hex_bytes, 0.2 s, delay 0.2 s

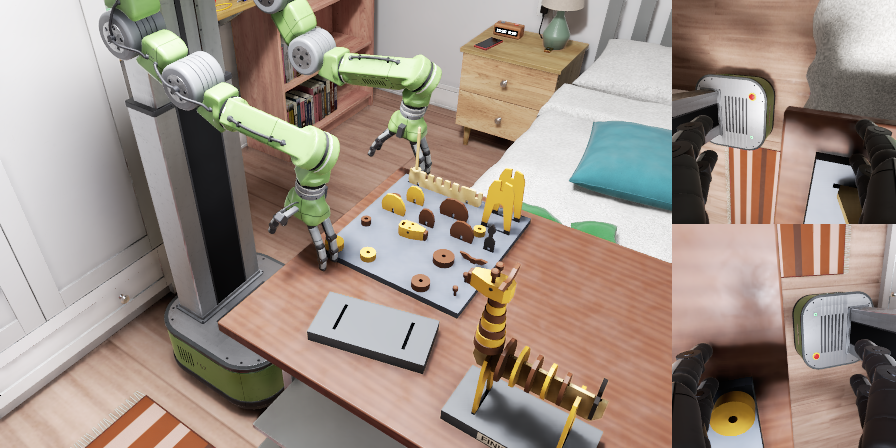R -94 824 985, -16 98 10, -76 -19 63, 126, tips 18 -74 147, 18 74 147, -18 74 147, -18 -74 146. L 143 823 1306, -15 98 12, 82 19 -53, 126, tips 18 74 147, 18 -74 147, -18 -74 147, -18 75 146. Base. Camera 855, -2 62 79, 100 3 0

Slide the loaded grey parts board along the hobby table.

81385C80F7DB80A80100080080080080080080080080080080080F80780D7B3813800800800000800800800800800800800800800800800800800800800
